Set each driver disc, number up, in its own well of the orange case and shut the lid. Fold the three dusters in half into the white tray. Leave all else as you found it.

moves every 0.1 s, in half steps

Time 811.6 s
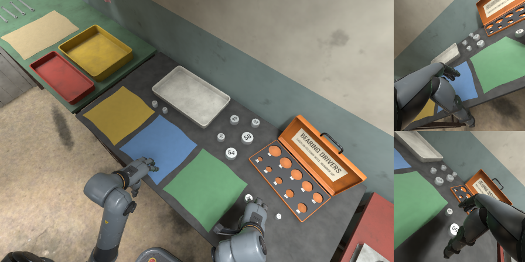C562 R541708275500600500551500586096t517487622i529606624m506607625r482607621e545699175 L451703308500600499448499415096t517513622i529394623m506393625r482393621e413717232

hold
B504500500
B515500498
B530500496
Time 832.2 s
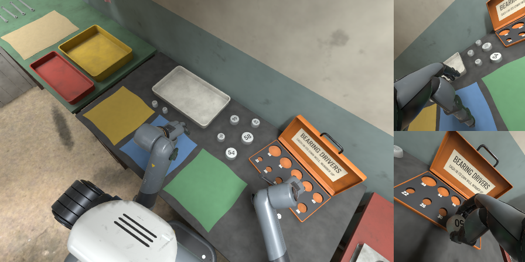C562 R588728305500600499585501552039t517517624i526573625m506573624r486543556e564702204 L480703346500600499445499416096t517513622i529394623m506393625r482393621e439717272

R549498545501498498500
R547500544500496500500
R549498545
R549498545501498498500e521484540
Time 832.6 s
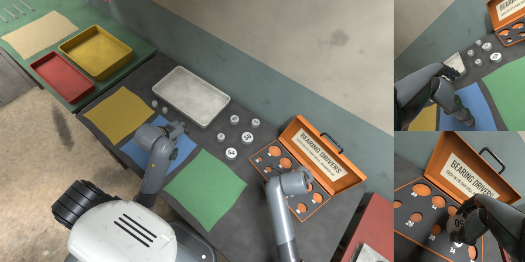C562 R599728315499600499584501554039t517517624i526573625m506573624r486543556e568700213 L480703346500600499445499416096t517513622i529394623m506393625r482393621e439717272

R547500544501498498500e520482537
R548504542501496498500
R545510540
R532522528
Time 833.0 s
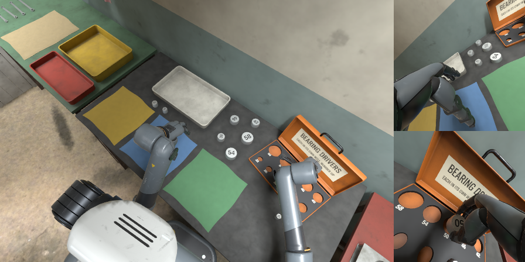C562 R609730323500600499583501555039t517517624i526573625m506573624r486543556e571697222 L480703346500600499445499416096t517513622i529394623m506393625r482393621e439717272

R513532512
R502530501
R498520499
hold
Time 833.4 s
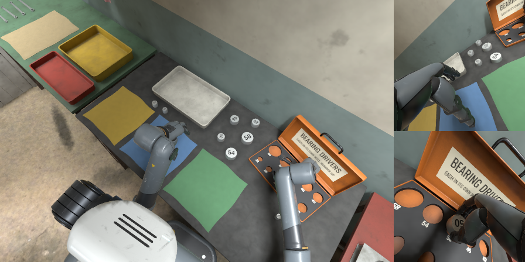C562 R610735324500600500583500555039t517517624i526573625m506573624r486543556e570697223 L480703346500600499445499416096t517513622i529394623m506393625r482393621e439717272

R500502500
hold
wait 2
R501498498
R504498498
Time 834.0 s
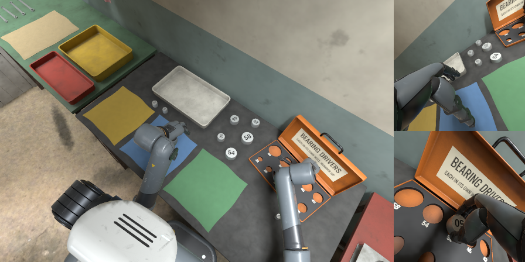C562 R610736324500600500584500555039t517517624i526573625m506573624r486543556e570698223 L480703346500600499445499417096t517513622i529394623m506393625r482393621e439717272

R504500498
R501504498
R498504499
R498504499t501520496m500491497
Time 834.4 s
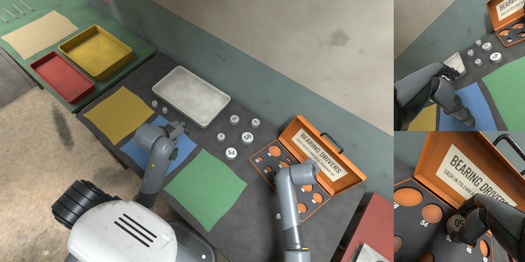C562 R611736324500600500584500555039t517517624i526573625m506573624r486543556e570698223 L480703346500600499445499417096t517513622i529394623m506393625r482393621e439717272

R500504500
R500504500
R499502502
R500504500
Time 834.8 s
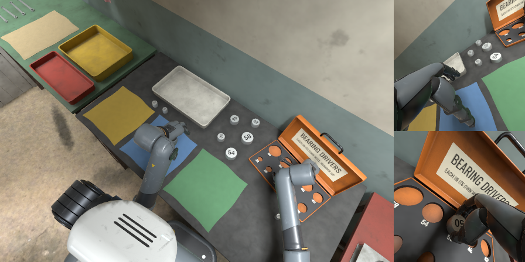C562 R611737324500600500584500555040t516517624i526573625m506573624r486543556e570698223 L480703346500600499445499416096t517513622i529394623m506393625r482393621e439717272

R500504500
R498504499
R498504499
R500504500
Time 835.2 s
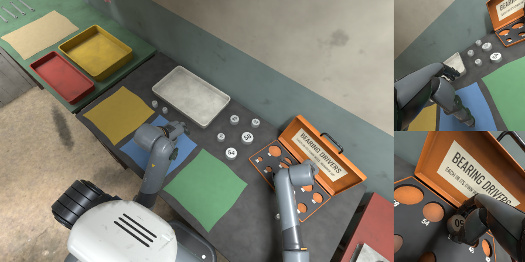C562 R610738324500600500584500555040t516517624i526573625m506573624r486543556e570698223 L480703346500600499445499416096t517513622i529394623m506393625r482393621e439717272

R500504500
R500506500
hold
R500500500
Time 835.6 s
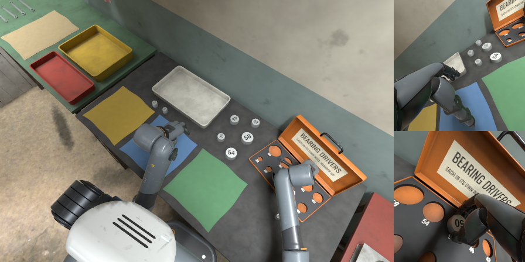C562 R610738324500600500584500555039t516517624i526573625m506573624r486543556e570698223 L479703346500600499445499417096t517513622i529394623m506393625r482393621e439717272

hold
hold
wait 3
Rt501511499i500494499m500494499
Rt500501500i500499500m500499500
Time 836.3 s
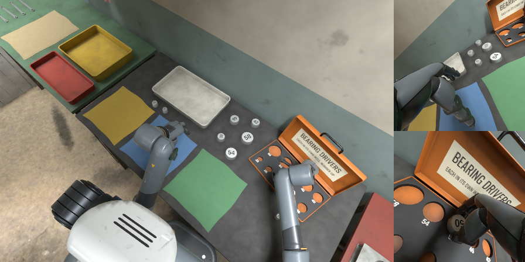C562 R611738324500600500584500555040t516517624i526573625m506574624r486543556e570698223 L479703346500600499445499416096t517513622i529394623m506393625r482393621e439717272

Rt500499500i500501500m500501500
Rt500499500i500502500m500502500
Rt500499500i500503500m500502500
Rt500498500i500503500m500503500
